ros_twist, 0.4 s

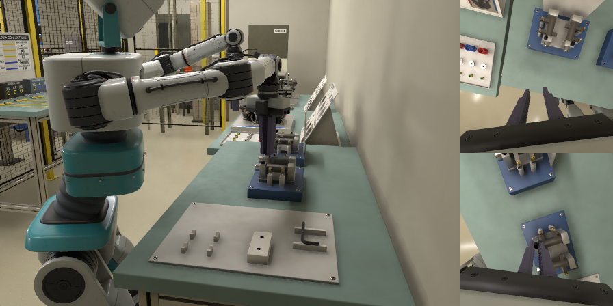R 507 68 949, 1 -1 -100, 67 -74 1, 12. L 470 420 1028, 0 0 -100, 0 -100 0, 34. Base. Camera 194 -1075 1282, 16 95 -28, 99 -17 0

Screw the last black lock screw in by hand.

right_twist: {linear: {x: 0.001, y: -0.001, z: 0.000}, angular: {x: 0.00, y: 0.00, z: -1.02}}
right_gripper: {position: 0.000}
left_twist: {linear: {x: 0.000, y: 0.000, z: 0.000}, angular: {x: 0.00, y: 0.00, z: 0.00}}
left_gripper: {position: 0.034}
cmd_vel: {linear: {x: 0.000, y: 0.000}, angular: {z: 0.000}}
